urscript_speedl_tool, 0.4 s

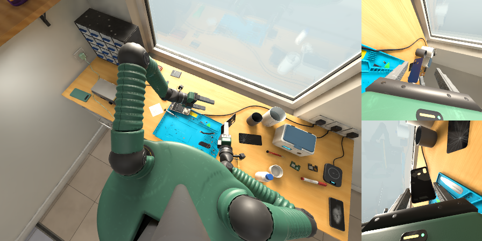R 271 802 254, 23 43 87, 18 86 -47, 72. L 158 739 382, 92 37 -8, 37 -93 -5, 84. Camera 920, 0 93 36, 100 0 0

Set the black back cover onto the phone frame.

speedl(in_tool([-0.016, -0.064, 0.036, 0.10, 0.04, 0.68]), a=5) # right
rq_move(106) # right
speedl(in_tool([0.004, -0.020, 0.098, -0.06, 0.05, -0.49]), a=5) # left
rq_move(60) # left
